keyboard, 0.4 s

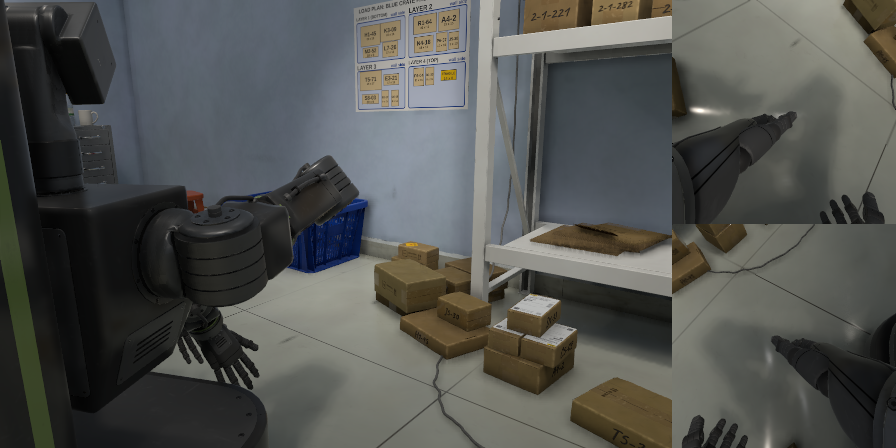R -236 470 916, -28 60 75, 67 68 -29, 31, tips 58 74 73, 28 113 88, 5 121 93, -18 114 89, -39 96 78. L -268 469 954, 69 60 -40, 18 -68 -71, 31, tips 58 -74 73, 27 -113 88, 5 -121 93, -18 -114 89, -39 -96 77. Base. Camera 673, -1 22 97, 100 3 0

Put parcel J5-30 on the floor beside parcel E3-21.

L> x1 B 78 -75 -2.6
